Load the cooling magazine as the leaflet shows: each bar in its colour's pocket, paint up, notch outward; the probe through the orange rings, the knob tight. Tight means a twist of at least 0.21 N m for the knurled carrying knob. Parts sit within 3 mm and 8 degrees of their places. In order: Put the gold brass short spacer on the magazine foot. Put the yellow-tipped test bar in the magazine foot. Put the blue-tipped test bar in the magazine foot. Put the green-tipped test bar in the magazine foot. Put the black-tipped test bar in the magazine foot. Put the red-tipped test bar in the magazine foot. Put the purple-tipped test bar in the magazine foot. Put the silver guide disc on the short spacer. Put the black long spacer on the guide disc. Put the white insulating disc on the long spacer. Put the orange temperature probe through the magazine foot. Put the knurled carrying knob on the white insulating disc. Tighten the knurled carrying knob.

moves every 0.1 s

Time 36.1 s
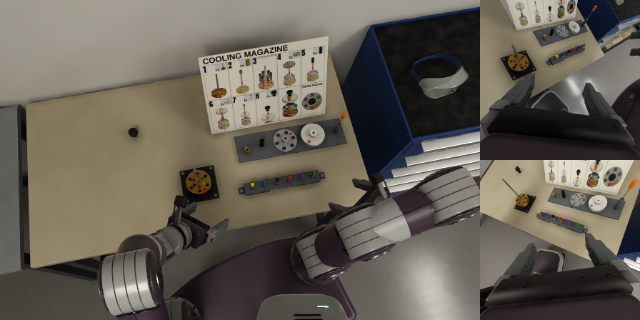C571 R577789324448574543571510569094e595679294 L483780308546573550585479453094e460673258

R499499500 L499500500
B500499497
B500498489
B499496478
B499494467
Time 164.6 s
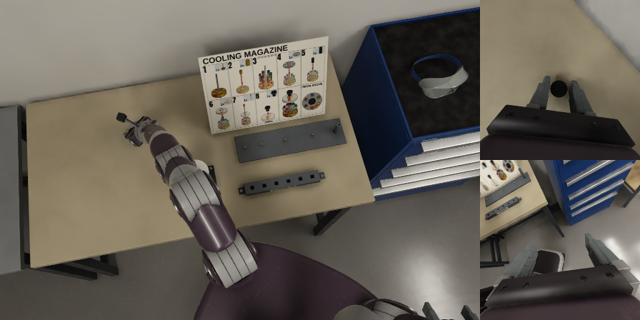C571 R637789248498574568599510493094e628679214 L406842397448577537558500581036e463750332

hold
hold
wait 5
L501491499
L504483496499499500500
L511476488497498500500
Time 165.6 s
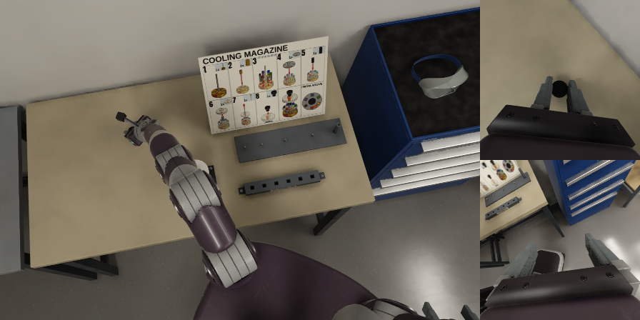C571 R636789248498574568599510493094e628679214 L407839396448577537558500582030e464747331

L520472480496497499500
L528466471495495499500
L534462465494494499500
L535461463495495500500
L534462464496496501500
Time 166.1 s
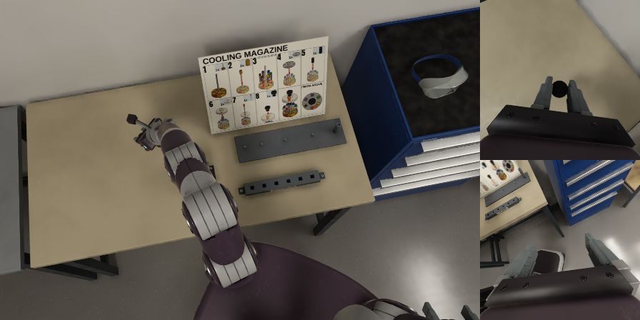C571 R637789248498574568599510493094e628679214 L422820382446579528552505585030e474724323

Re499500500 L533463465496497501500e522454479
Re498500500 L533464466497498501500e520453481
L534465467499499501500
L537467467500501501500
L542472465501504501500
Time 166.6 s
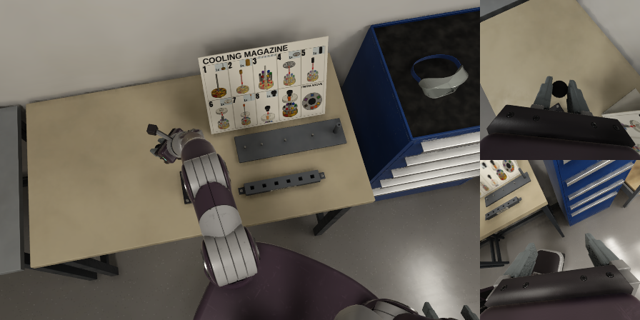C571 R637789248498574568599510493094e628679214 L441801364443578527551508586030e488702307

L547478465502506500500
L550488467502509499500
L550496472503512498500
L542505478503511497500
L531511484502509497500
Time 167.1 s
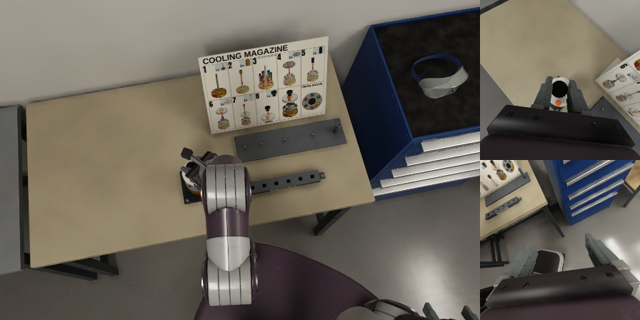C571 R637789248498574568599510493094e627679214 L467795348450576541565502576030e497687299

L518513491501506498500
Re499500500 L507511496e502506509
L501506499
hold
hold
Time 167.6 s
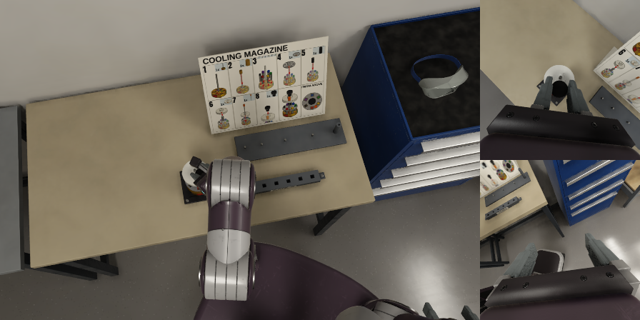C571 R637789248498574568599510493094e627679214 L472799346453577544569500573030e499688302

hold
hold
hold
L499501501
hold
hold
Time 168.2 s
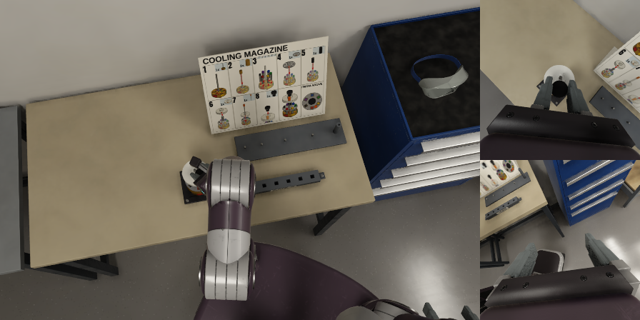C571 R637789248498574568599510493094e627679214 L472800346453577544569500573030e499689302

hold
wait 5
Re499500500 L494500506e496500506
Re498500500 L489500512e493500512
Re498500501 L488499514501500499500e492499514
L489500512e493499513
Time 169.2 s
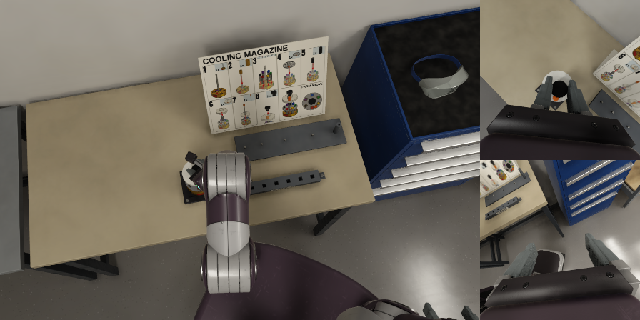C571 R637789248498574568599510493094e627679214 L469800350454577544569500573030e496688306

Re500500500 L493502508e495501511
Re499500500 L497503504e498503509
L499504501e499504507
Re499500500 L499504500e499504507
L500503500
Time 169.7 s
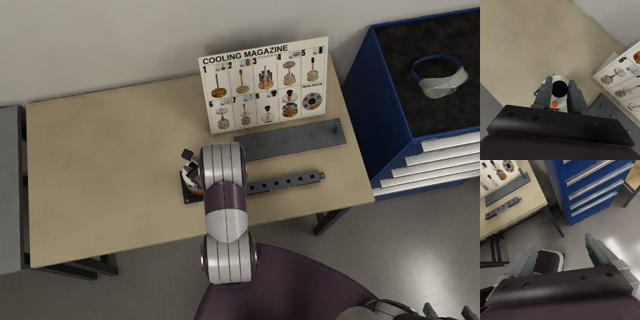C571 R637789248498574568599510493094e627679214 L466801352453576545569499573030e495690311

hold
hold
hold
L500503501
L500505501
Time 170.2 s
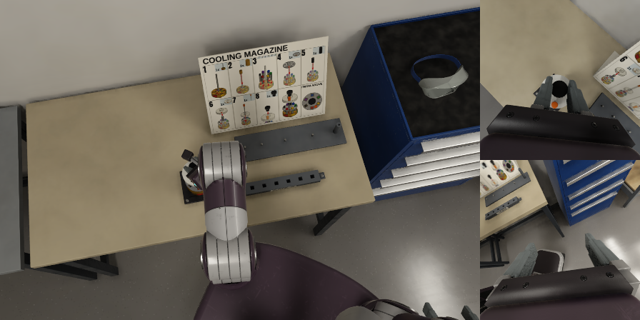C571 R637789248498574568599510493094e627679214 L467802352454577545569499573030e495691312

hold
L500501501
hold
hold
L500500501500500500516
hold
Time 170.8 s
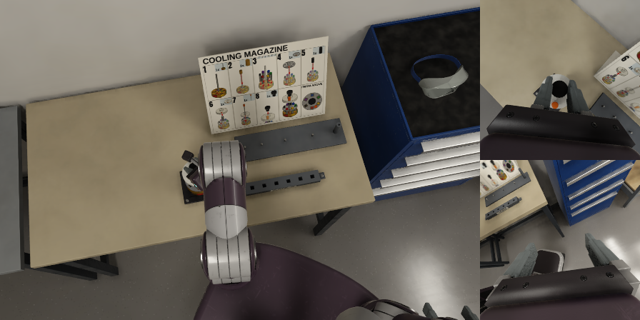C571 R637789248498574568599510493094e627679214 L466803352453576545569500573032e495691313

hold
hold
L499500500499498499500
L499501499497494497500
L499501498495489494500
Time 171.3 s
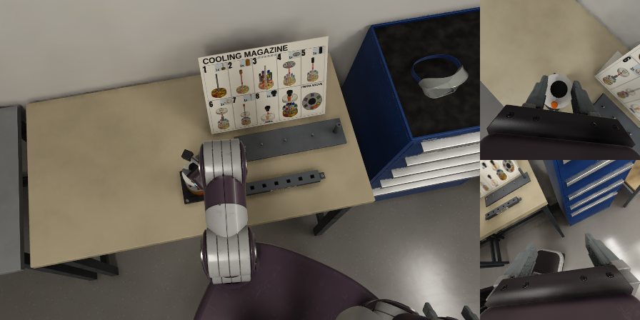C571 R637789248498574568599510493094e627679214 L466804352453578541566500575046e495691314

L499501498494485492500
L499501498493483491500
L499502498494482490500
L500502498495481489500
L501501498495481488500
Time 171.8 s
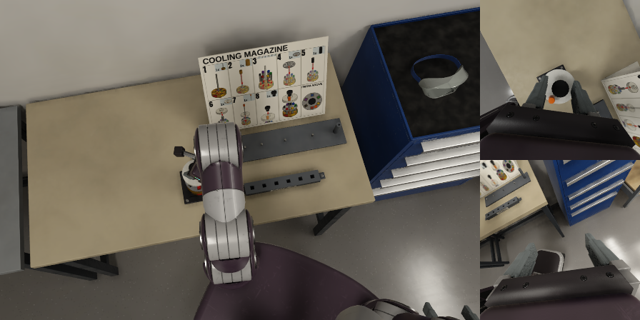C571 R637789248498574568599510493094e627679214 L466805350459589518539499592046e492686321

L501501499496482488500
L501501499497482488500
L501501499498481488500
L501501499498481488500
L501501500499482488500
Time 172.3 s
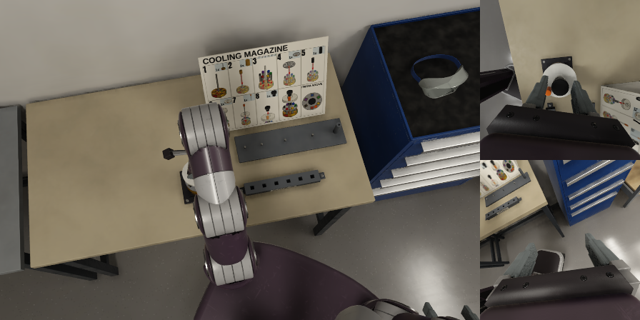C571 R637789248498574568599510493094e627679214 L467805349477597501505500600046e485683328

L501501500500482487500
L501500501501483488500
L501500501502485490500
L501500501502488493500
L501500500502492495500
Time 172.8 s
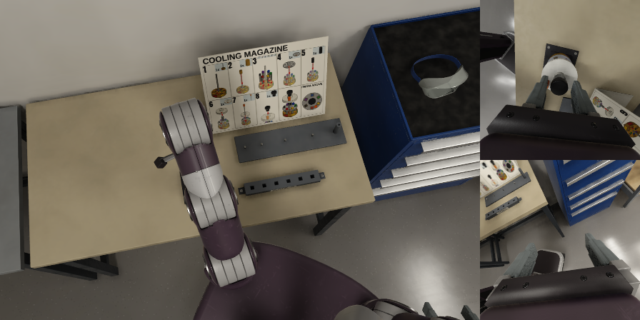C571 R637789248498574568599510493094e627679214 L468806350497600499476500597046e477683329

L501499501501496497500
hold
hold
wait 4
L500500499
L500500498
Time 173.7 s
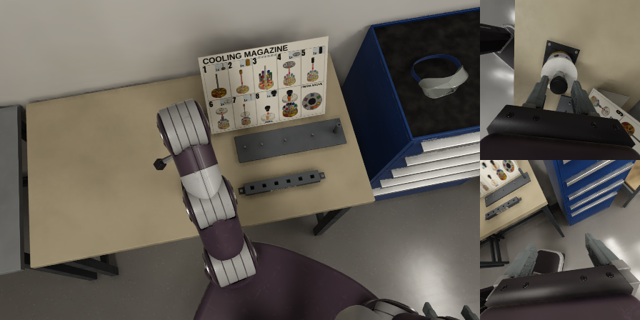C571 R637789248498574568599510493094e627679214 L468806350500600500472500596046e476683328

hold
L500499499
hold
hold
L500500500500477500500
L500500500500454500500
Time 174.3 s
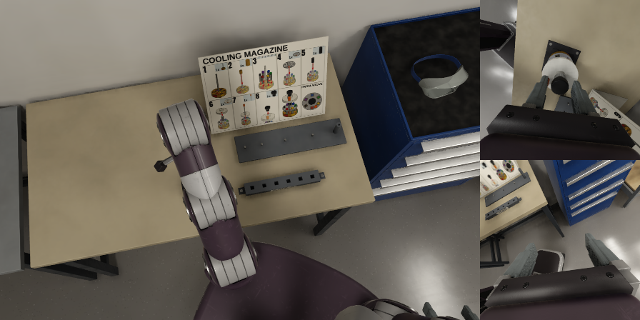C571 R637789248498574568599510493094e627679214 L468806350500600500460500592046e476683328

L500499500500445500500
L500499500500445500500
L500499500500445500500
L500500500500445500500
L500500499500446500500
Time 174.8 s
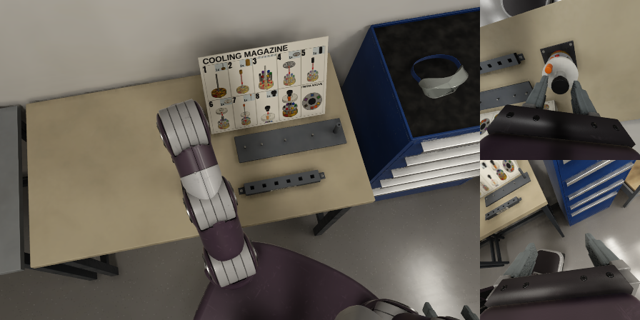C571 R637789248498574568599510493094e627679214 L468806350500600500401500513046e476683328

L500500499500446500500
L500499499500445500500
L500499500500445500500
L500499500500446500500
L500500500500446500500
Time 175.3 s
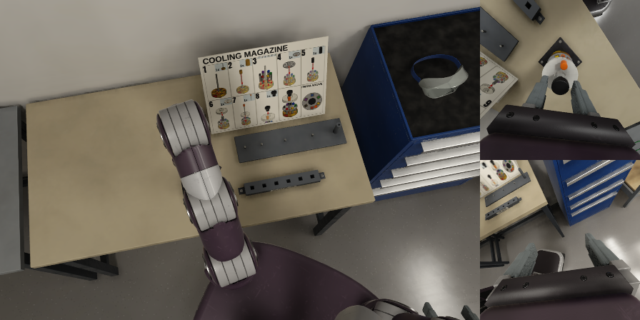C571 R637789248498574568599510493094e627679214 L468806350500600500438500422046e477683328

L500500500500445500500
L500499500500445500500
L499499500500445500500
L499500500500445500500
L500500500500446500500
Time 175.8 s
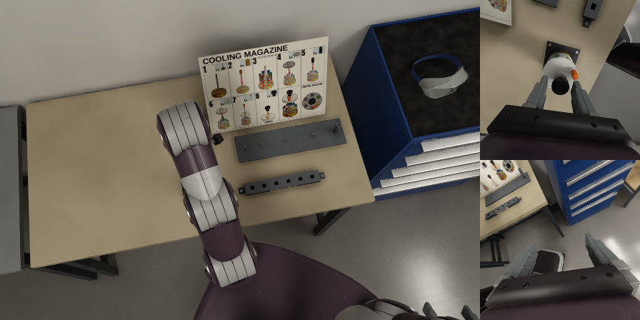C571 R637789248498574568599510493094e627679214 L468806350500600500536500407046e476683328

L500499499500446500500
L500499499500446500500
L500500499500445500500
L500500500499445500500
L500499500499449500500
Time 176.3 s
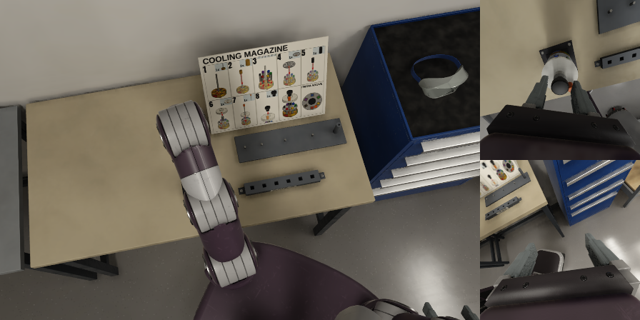C571 R637789248498574568599510493094e627679214 L468806350500600500598500482046e476683328

L500499500500469501500
L500499500500489501500
hold
hold
L500500500501500500492
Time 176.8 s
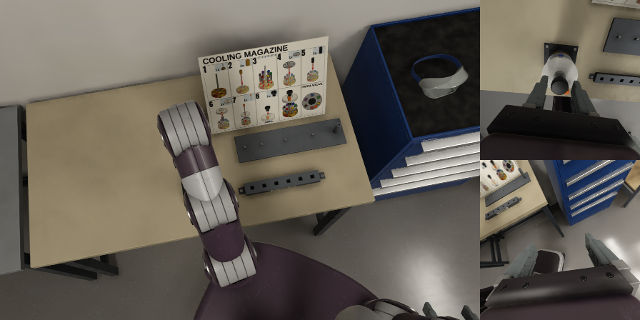C571 R637789248498574568599510493094e627679214 L468806350500600500599500511046e477683328

L500501499501500500475
L500500499
hold
hold
hold
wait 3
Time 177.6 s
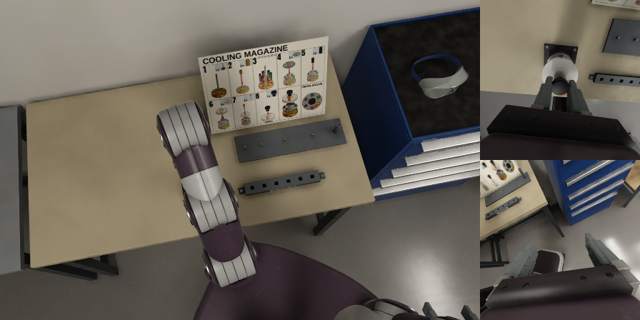C571 R637789248498574568599510493094e627679214 L468806350500600501599500511030e477683328

L501500499500513500500
L501500499500535500500
L500501499500550500500
L500501499500554500500
L500501499500555501500
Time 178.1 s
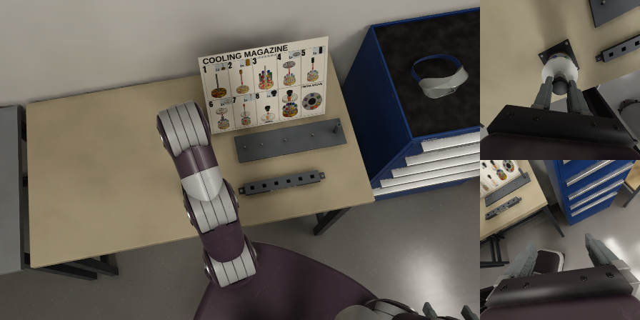C571 R637789248498574568599510493094e627679214 L468806350500600501586500449030e477683327

L500500499500556500500
L500501500500556500500
L500501499500555500500
L500501499500555500500
L500501500500555500500
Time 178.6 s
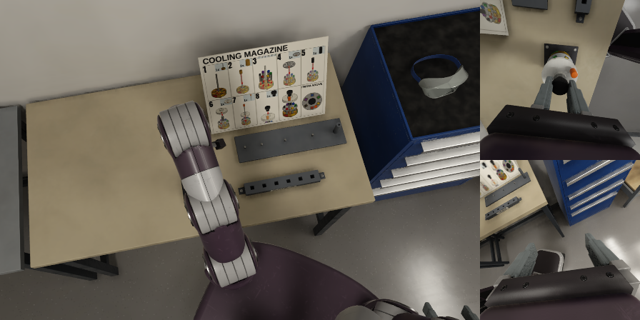C571 R637789248498574568599510493094e627679214 L468806350500600500500500400030e477683327

L500501500500555500500
L500500500500554500500
L500500500500555500500
L500501500500555500500
L500501500500555500500
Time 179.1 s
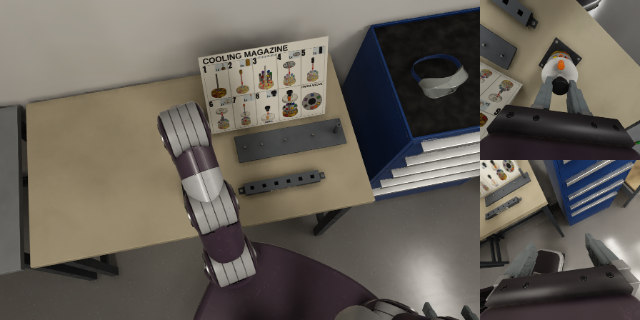C571 R637789248498574568599510493094e627679214 L468806349499600501414500449030e477683327

L500501500500555500500
L500500500500555500500
L500500500500555500500
L501501500500555500500
L501501500500555500500
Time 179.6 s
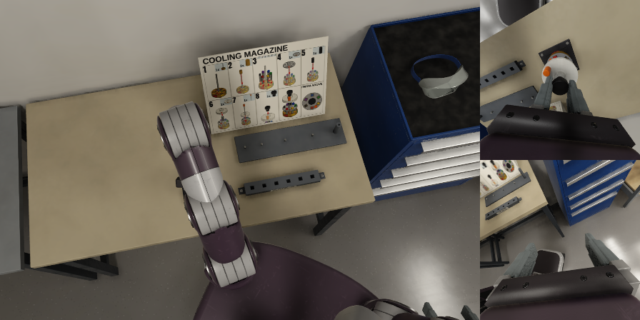C571 R637789248498574568599510493094e627679214 L468806349499600501412499548030e477683327

L501501500500555500500
L501501500500555500500
L501501500500555500500
L501501500500555500500
L501501500500555500500
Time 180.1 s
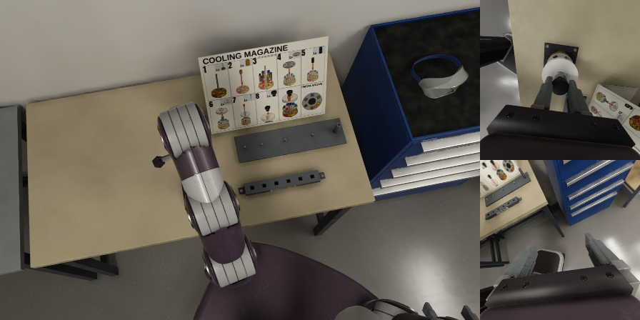C571 R637789248498574568599510493094e627679214 L468806350499600501496499600030e477683327

L501501500500555500500
L501501499500555500500
L501501499500555500500
L501501499500542500500
L501501499500521500500
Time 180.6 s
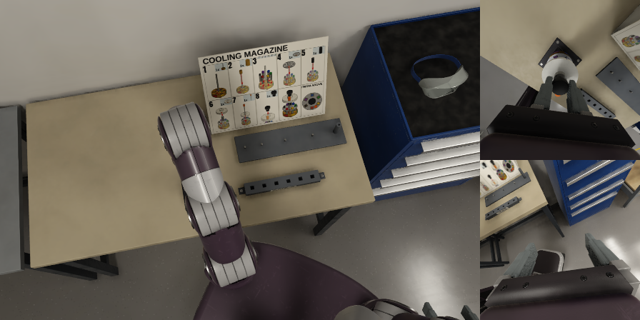C571 R637789248498574568599510493094e627679214 L468806350499600501580500560030e477683327

hold
hold
L500499500500500500500
hold
hold
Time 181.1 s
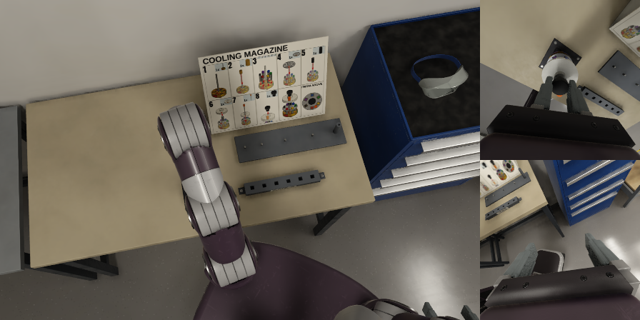C571 R637789248498574568599510493094e627679214 L468806350499600501583500555030e477683327

hold
L501500499500498500510
L501501499500495500508
L501501499499491500500
L500500500500485500500
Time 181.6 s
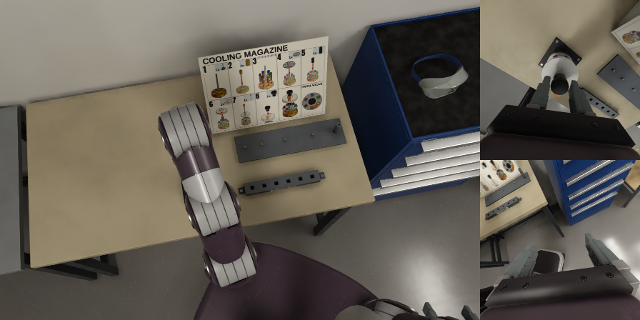C571 R637789248498574568599510493094e627679214 L468807350499600501577500564038e477683327

L499499500500470500500
L499499500500455500500
L500499500500447500500
L500500499500445500500
L500500499500446500500
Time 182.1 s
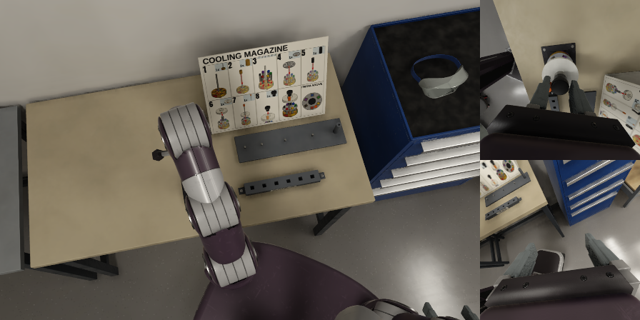C571 R637789248498574568599510493094e627679214 L468806349499600501500499600038e477683327

L500500500500446500500
L500500500500446500500
L500499500500446500500
L500499500500446499500
L500499500500446499500
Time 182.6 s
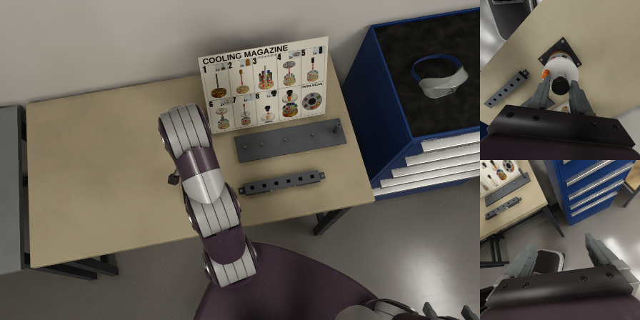C571 R637789248498574568599510493094e627679214 L468806350500600501415500552038e477684327

L500500500500446500500
L500500500500446500500
L500499500500446500500
L500499499500446500500
L500500499500446500500
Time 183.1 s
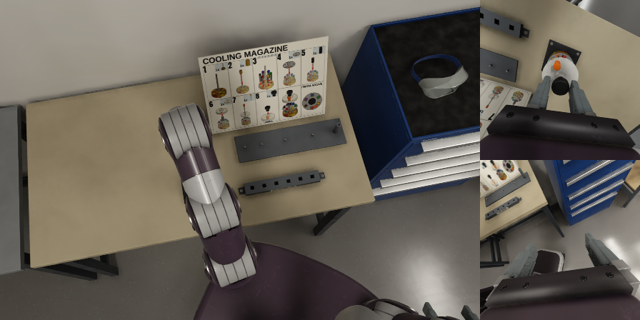C571 R637789248498574568599510493094e627679214 L468806349500600501411500455038e477684326

L500500500500445500500
L500500500500446500500
L500500500500446500500
L499499500500446500500
L499499499501446500500
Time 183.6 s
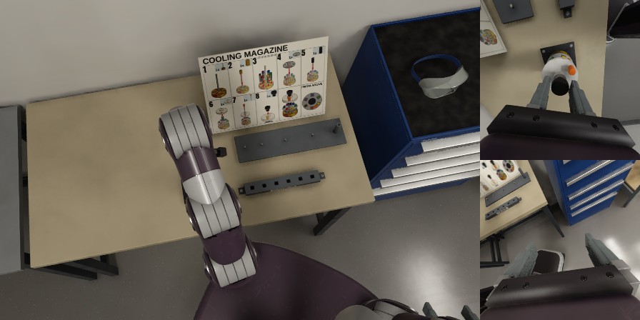C571 R637789248498574568599510493094e627679214 L468806350499600500492500400038e477684326

L500500499501446500500
L500500500500446500500
Re499500500 L500499500500446500500e499499503
L500499500500446500500
L500500500500446500500
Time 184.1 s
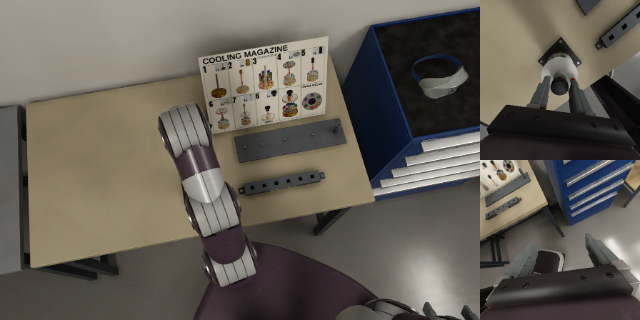C571 R637789248498574568599510493094e626679215 L468806350500600500581500441038e477683327

L500500500500446500500
L500499499501446500500
L500499499501449500487
L500499500500470500500
L500500500500493500500
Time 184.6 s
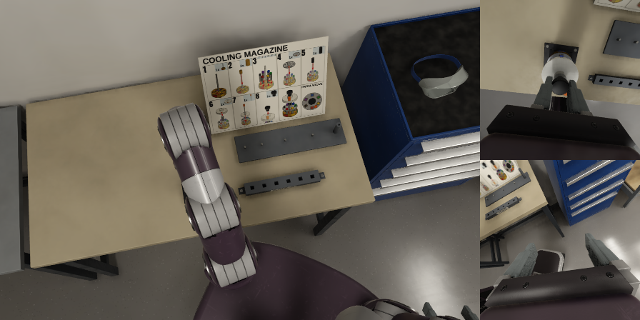C571 R637789248498574568599510493094e626679215 L468806349500600501599500514030e477683327

L500500500500506500500
L500500500500515500494
L500500500500531500500
L500500500500546500500
L500500500500553500500
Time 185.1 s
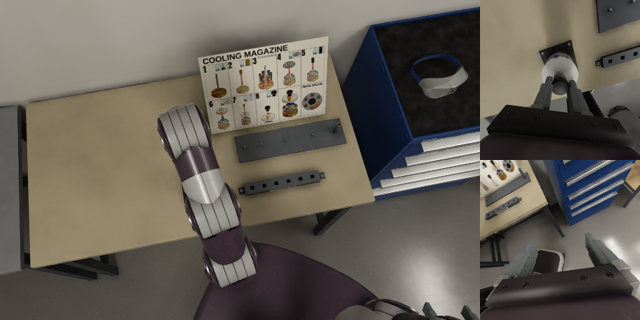C571 R637789248498574568599510493094e626679215 L468806349500600501592500461030e477684327

L501500500500554500500
L501500500500555501500
L501500500500554500500
L500500500500554500500
L500500500500555500500
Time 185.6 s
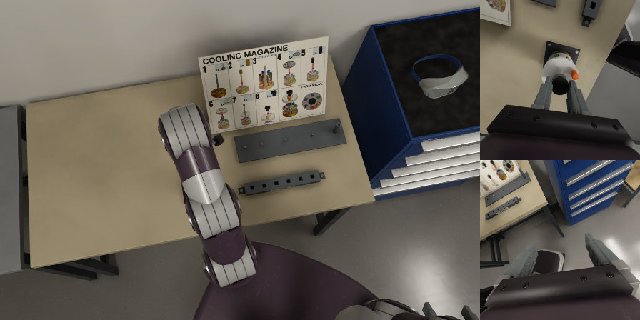C571 R637789248498574568599510493094e626679215 L468806350499600500515500401030e477684327

L500500500500555500500
L501500500500554500500
L501500499500554500500
L501500499500554500500
L501500499500555499500
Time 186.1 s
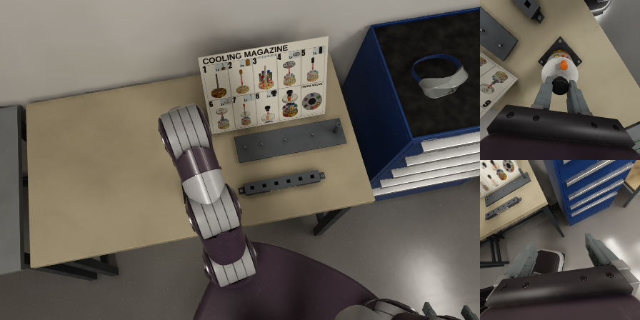C571 R637789248498574568599510493094e626679215 L468807350499600501423500436030e477684326

L501500499500555500500
L501500499500554500500
L501500499499554500500
L500500499499554500500
L500500499500554500500
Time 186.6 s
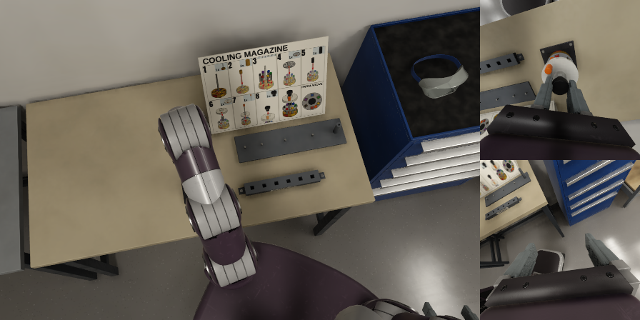C571 R637789248498574568599510493094e626679215 L468807350500600501405500532030e477684326

L500500499500555500500
L500500499500555500500
L500500499500554500500
L500500499500554500500
L500500499500554501500
